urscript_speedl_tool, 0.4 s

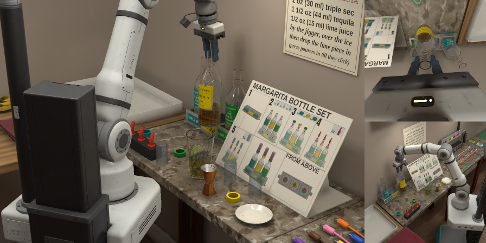R 98 542 1891, 12 99 10, -59 -1 81, 28. Base. Camera 865, 0 38 92, 100 0 0

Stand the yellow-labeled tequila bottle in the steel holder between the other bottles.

speedl(in_tool([-0.159, 0.091, 0.041, 0.02, -0.01, 0.06]), a=5)
rq_move(255)
set_base([0.000, 0.000, 0.000])
